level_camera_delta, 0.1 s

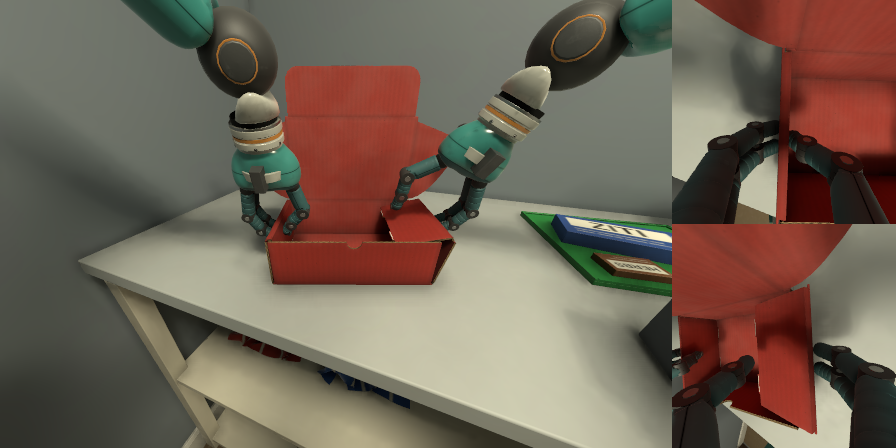R 139 156 337, -40 88 27, 91 42 -1, 64, tips 0 -41 146, 12 40 147, -12 40 146. L -94 184 333, 0 96 27, 100 0 -2, 3, tips 0 10 144, 12 -10 146, -12 -10 146. Base. Head 0 28. Camera 1067, 0 47 88, 100 0 0

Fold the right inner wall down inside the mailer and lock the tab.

R500504499501501500508t500497500i500503500m500508500 L500506500499500500497t500469480i500526486m500524487 B500500500
